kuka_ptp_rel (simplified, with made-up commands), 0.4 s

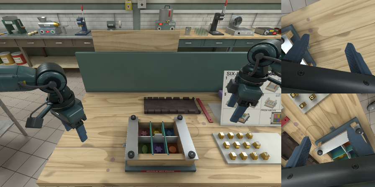R joints 87 60 -79 98 -90 99 149, 469 -325 262, 1 0 -100, -93 37 -1, 70. L joints 113 51 -118 115 -80 75 -154, 412 217 220, 0 -1 -100, 55 83 -1, 70. Torso joints 510. Base. Head 0 36. Camera 116 0 594, 81 0 -59, 0 -100 0

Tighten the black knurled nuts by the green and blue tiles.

R: PTP_REL {A1 0.56, A2 2.68, A3 0.81, A4 1.94, A5 0.88, A6 1.15, A7 -0.63}
L: PTP_REL {A1 0.87, A2 2.50, A3 -0.05, A4 -0.02, A5 -0.01, A6 1.37, A7 0.03}
